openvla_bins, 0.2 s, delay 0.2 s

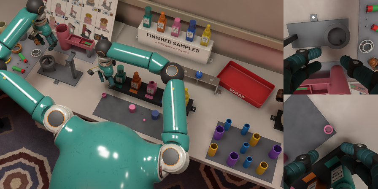R -157 -56 1738, -2 56 83, -52 -71 47, 33, tips 0 -27 146, 12 23 147, -12 23 147. L -433 -228 1741, -1 55 84, -86 -43 27, 28, tips 0 23 146, 12 -22 147, -12 -22 146. Base. Camera 1520, 2 -55 -84

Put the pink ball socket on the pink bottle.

126 135 134 127 125 123 56 128 130 128 128 128 128 128 129 128 128 128 128 128 128 128 57 128 128 128 128 128 128 128 128 128 128 128 128
